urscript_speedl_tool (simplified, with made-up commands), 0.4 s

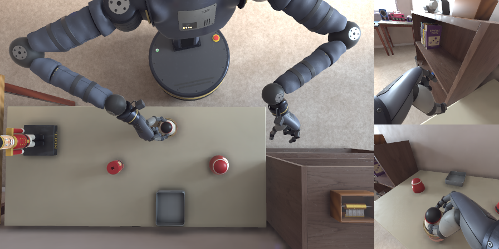R -94 991 17, 66 74 12, 16 2 -99, 28, tips 15 17 124, 15 74 126, 6 45 63, -10 43 56, -22 42 51. L 364 984 -25, -11 75 -65, -99 0 17, 40, tips 15 -9 124, 15 -85 125, 6 -43 75, -10 -40 66, -21 -39 59. Base. Camera 1088, -1 100 3, 100 1 0

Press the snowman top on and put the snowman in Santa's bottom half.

right: speedl(in_tool([0.010, 0.000, -0.013, 0.00, 0.00, 0.00]), a=5)
right: rq_move(165)
right: set_thumb([0.000, -0.032, 0.003])
right: set_index([-0.003, 0.034, 0.003])
right: set_middle([0.000, 0.000, 0.000])
right: set_ring([0.000, 0.000, 0.000])
right: set_little([0.000, 0.000, 0.000])
left: speedl(in_tool([0.073, 0.141, 0.041, -0.21, -0.02, 0.23]), a=5)
left: rq_move(113)
left: set_thumb([0.000, 0.005, 0.000])
left: set_index([0.000, -0.007, 0.000])
left: set_middle([0.000, 0.000, 0.000])
left: set_ring([0.000, 0.000, 0.000])
left: set_little([0.000, 0.000, 0.000])
set_base([0.000, 0.000, 0.000])
